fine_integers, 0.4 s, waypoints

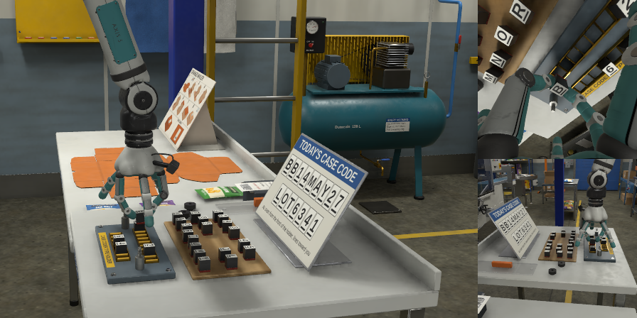R 517 13 61, 0 0 -100, -93 37 -1, 86, tips 0 -18 145, 111 -36 130, 9 14 147, -69 95 129, -111 -36 130. Base. Camera 178 -1453 563, 35 90 -25, 93 -35 2
51674,1311,6062,-17606,25994,-86,8572,0,-1838,14510,11093,-3601,12970,886,1395,14668,-6918,9519,12936,-11093,-3601,12970,0,0,0

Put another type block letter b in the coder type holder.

51458,1195,5272,-17728,25931,-63,7130,0,-1336,14261,11232,-3703,12905,603,681,14316,-6909,9484,12932,-11232,-3703,12905,0,0,1
